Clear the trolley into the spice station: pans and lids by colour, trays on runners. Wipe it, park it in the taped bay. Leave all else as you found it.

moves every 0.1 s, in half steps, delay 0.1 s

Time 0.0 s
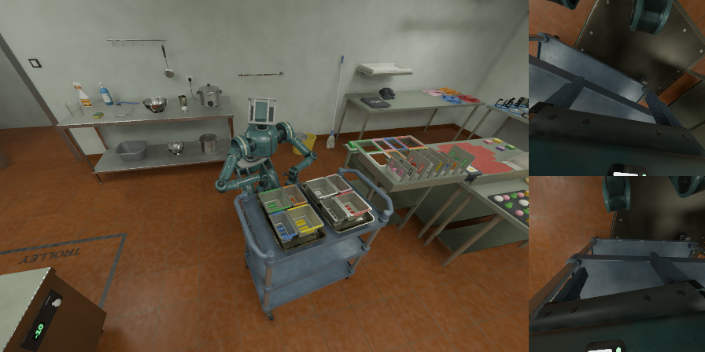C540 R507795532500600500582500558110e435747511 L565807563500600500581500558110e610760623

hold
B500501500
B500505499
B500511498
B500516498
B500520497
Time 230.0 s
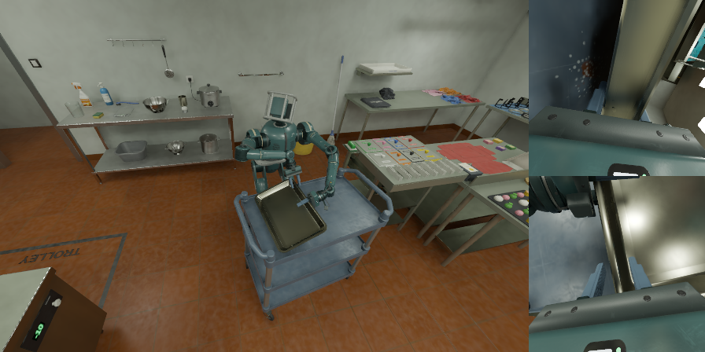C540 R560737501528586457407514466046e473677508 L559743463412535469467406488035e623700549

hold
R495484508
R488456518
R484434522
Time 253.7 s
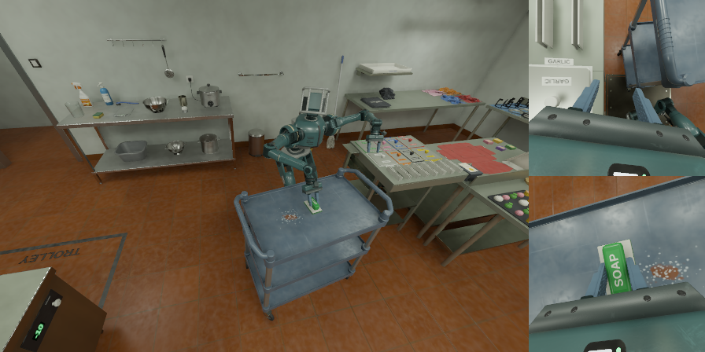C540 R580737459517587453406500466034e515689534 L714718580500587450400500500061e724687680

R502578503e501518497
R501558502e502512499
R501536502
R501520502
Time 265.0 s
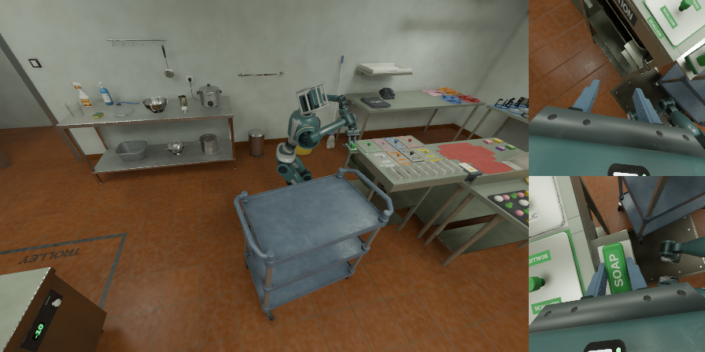C540 R698737635507586450401501487034e657663603 L705718714540586470440500420061e631688782

R500508500
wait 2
R500508500501500502527
hold
R502506499
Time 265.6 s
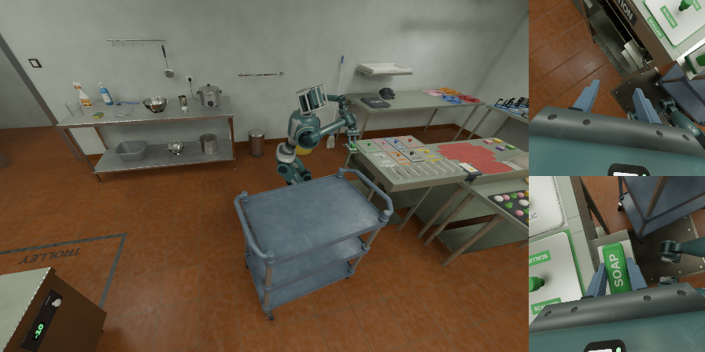C540 R698738635506587451401500487041e658664603 L705718714540587470440500420061e631688782

hold
hold
hold
R499480506
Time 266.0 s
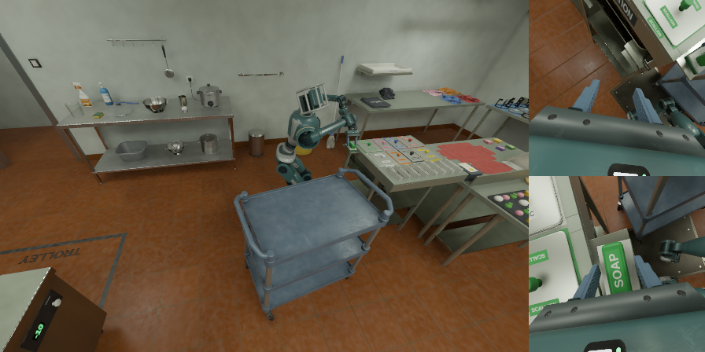C540 R698738635506587451401500487061e658664603 L705718714540587470440500420061e631688782

R498446518
R494422520503498501527
R488416508507494507500
R480430473517490515500
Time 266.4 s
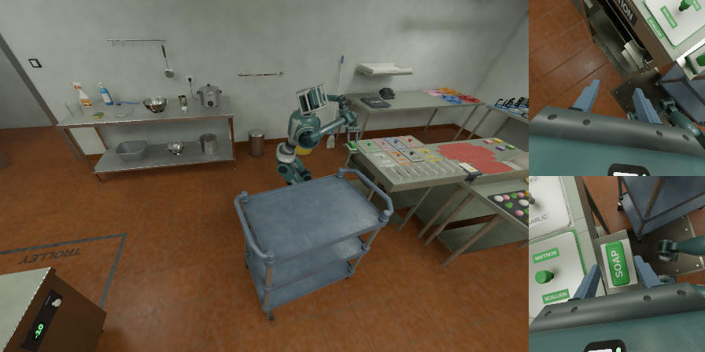C540 R698728638506587452401500487064e655660604 L705718714540587470440500420061e631688782

R470454431529482527500
R465470406538474530500
R462476401543472527500
R459478400545472521500
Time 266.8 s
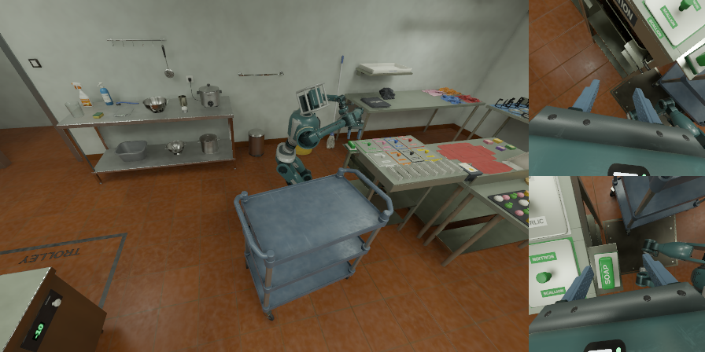C540 R692716626496596471405488472088e651655581 L705718714540587470440500420061e631688782

R458480401547470515500
R459482403549470509500
R457482399548470505500e413556376
R457482399547472498500
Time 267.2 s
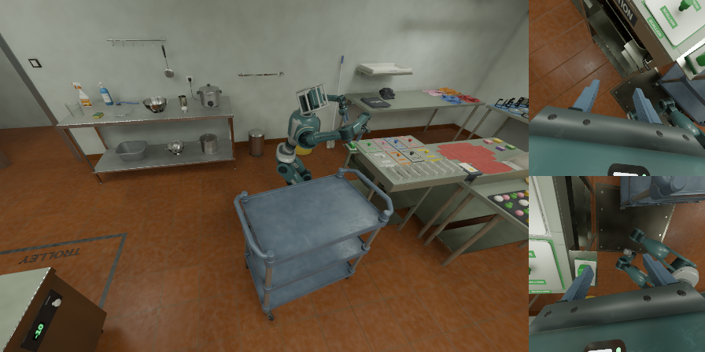C540 R682712603488599505416493447088e637664547 L705718714540586470440500420061e631688782

R455482401546476490500
R454486399545478485500
R455486401540480481500
R455486401537484476500
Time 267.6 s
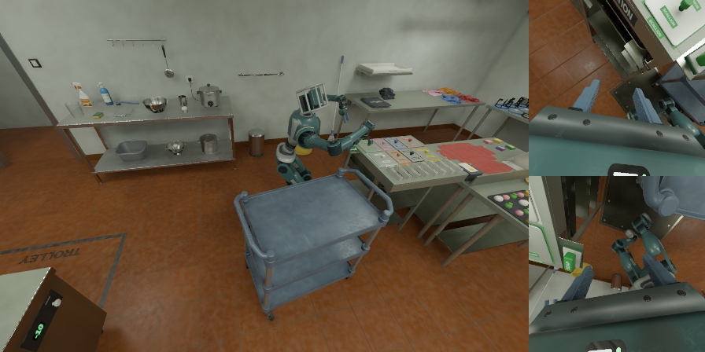C540 R671708578492591541430524433088e608683523 L705718714540587470440500420061e631688782

R454490399535488473500
R453492397530492469500
R451494398524496468500
R451494398519500466500
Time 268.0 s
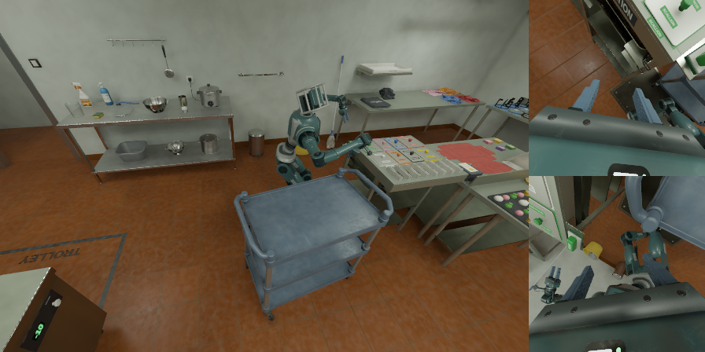C540 R661706558505579561443552437088e591695519 L705718714540587470440500420061e631688782

R450496397512504466500
R450500397505508468500e441550512
R450502397500510467500e451546513
R446504394494514468500e458538513 L511500474500500500527
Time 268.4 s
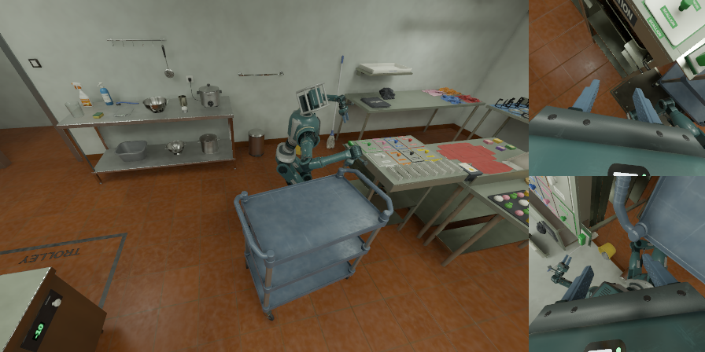C540 R649705535526569568457571444088e575706521 L705718714540587470440500420061e631688782

R445506393487518473500e459526514 L531498430
R444512391479520478500e457506514 L546500399
R444516391472522482500e449490516 L550500389
R441514393465522487500e447476517 L548500390
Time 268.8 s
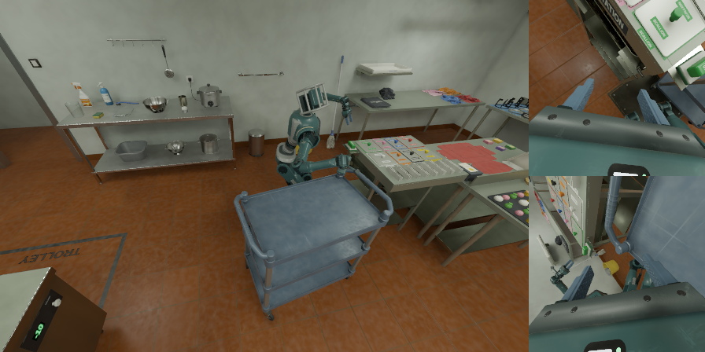C540 R635707508551567554466574441088e562711525 L712718697540587470440500420087e647677770

R440516391460522493500e450466518 L547498389
R437520391455522500500e451458520 L548498390
R433522389449522506500 L548498390
R432520391448518512500 L548498390
